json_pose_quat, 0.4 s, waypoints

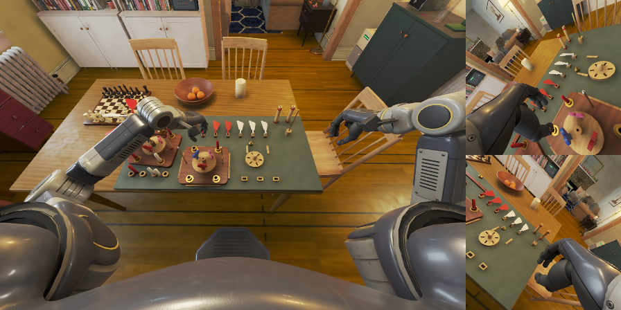R 413 -338 318, 0 1 -100, 98 17 0, 17, tips 15 31 125, 24 63 125, 6 63 125, -10 40 66, -21 39 60. L 510 139 213, 2 2 -100, -87 49 -1, 38, tips 15 -21 124, 24 -73 126, 6 -73 125, -10 -40 66, -22 -39 59. Base. Head 0 58. Camera 102 -1 712, 53 0 -85, 0 -100 0
{"right": {"position": [0.413, -0.338, 0.318], "rotation": [0.002, -0.643, -0.766, -0.003], "gripper": 0.017, "thumb": [0.015, 0.031, 0.125], "index": [0.024, 0.063, 0.125], "middle": [0.006, 0.063, 0.125], "ring": [-0.010, 0.040, 0.066], "little": [-0.021, 0.039, 0.060]}, "left": {"position": [0.510, 0.139, 0.213], "rotation": [0.014, -0.504, 0.864, 0.001], "gripper": 0.038, "thumb": [0.015, -0.021, 0.124], "index": [0.024, -0.073, 0.126], "middle": [0.006, -0.073, 0.125], "ring": [-0.010, -0.040, 0.066], "little": [-0.022, -0.039, 0.059]}, "base": [0.000, 0.000, 0.000], "head": [-0.001, 1.012]}

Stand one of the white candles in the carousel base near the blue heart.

{"right": {"rotation": [0.001, -0.643, -0.766, -0.002], "index": [0.024, 0.062, 0.125], "little": [-0.021, 0.039, 0.059]}, "left": {"position": [0.427, 0.258, 0.203], "rotation": [0.004, -0.362, 0.932, 0.000], "gripper": 0.037, "thumb": [0.015, -0.020, 0.124], "index": [0.023, -0.073, 0.125], "little": [-0.021, -0.039, 0.060]}}
